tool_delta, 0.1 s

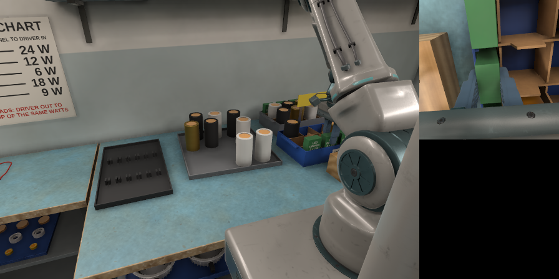R 404 401 774, -1 100 1, -30 -1 95, 25. Base. Camera 486, -1 45 89, 100 3 0

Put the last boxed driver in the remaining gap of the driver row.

R500500501500500499515 B500500500
